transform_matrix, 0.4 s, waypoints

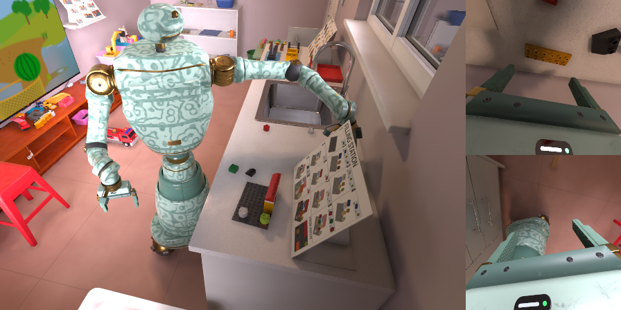R 362 -241 335, 0 0 -100, 0 -100 0, 110. L 401 743 488, 24 37 -90, -85 53 -1, 110. Base. Camera 1136 42 1196, -75 17 -64, 22 98 1
right matrix: 1.000 0.000 0.000 0.362 0.000 -1.000 0.001 -0.241 0.000 -0.001 -1.000 0.335; gripper: 0.110
left matrix: -0.473 -0.849 0.236 0.401 -0.764 0.528 0.369 0.743 -0.438 -0.005 -0.899 0.488; gripper: 0.110
base: 0.000 0.000 0.000

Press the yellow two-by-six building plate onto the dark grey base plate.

left matrix: -0.474 -0.849 0.235 0.399 -0.764 0.529 0.369 0.741 -0.437 -0.005 -0.899 0.447
